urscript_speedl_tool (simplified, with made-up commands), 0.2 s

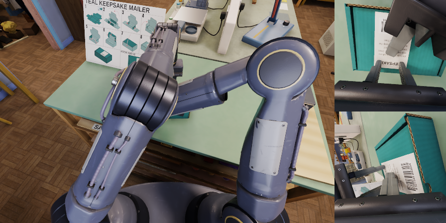R 0 493 443, 27 57 78, -19 82 -54, 0. L 1 494 484, 0 100 1, -100 0 -1, 40. Base. Head 0 54. Camera 577, 0 81 58, 100 0 0

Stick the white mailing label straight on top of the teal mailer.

right: speedl(in_tool([0.040, 0.071, -0.090, 0.00, 0.00, 0.00]), a=5)
right: rq_move(255)
left: speedl(in_tool([0.000, 0.000, 0.000, 0.00, 0.00, 0.00]), a=5)
left: rq_move(162)
set_base([0.000, 0.000, 0.00])
set_head([0.00, 0.00])
